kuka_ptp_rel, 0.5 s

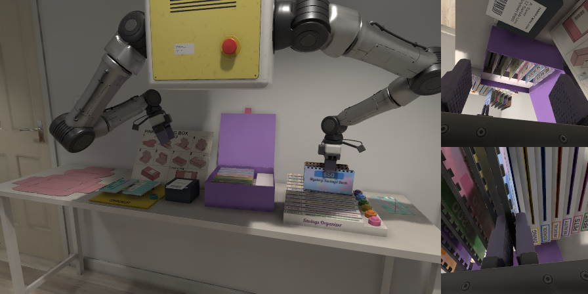R joints 54 67 -95 110 61 -59 -37, 370 -361 969, 0 2 -100, -100 3 0, 8. L joints -17 38 6 135 59 -97 -47, 290 291 1073, 9 -38 -92, 97 24 0, 94. Torso joints 646. Base. Camera -679 -203 1253, 95 26 -20, 26 -96 0

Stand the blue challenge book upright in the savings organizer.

R: PTP_REL {A1 -1.25, A2 -1.02, A3 -0.40, A4 -1.91, A5 -1.07, A6 1.40, A7 -0.21}
R: GRIP(0.0)
